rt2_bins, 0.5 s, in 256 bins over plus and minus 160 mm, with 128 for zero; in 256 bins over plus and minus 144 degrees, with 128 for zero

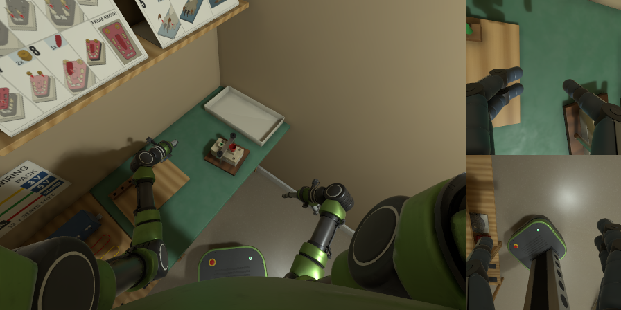R 326 -331 107, 6 -4 -100, -54 -84 0, 126, tips 0 -75 146, 12 74 147, -12 74 147. L 629 259 154, 51 5 -86, 60 -73 31, 50, tips 0 34 145, 12 -34 147, -12 -33 146. Base. Camera 99 -6 970, 50 -5 -86, -9 -100 0

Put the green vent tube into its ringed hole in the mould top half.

0 128 128 128 128 128 128 0 128 128 128 128 128 128 128 128 128 126 208 95 125 152 137 153 128 128 128 128 128 128 128 128 128 128 128 128
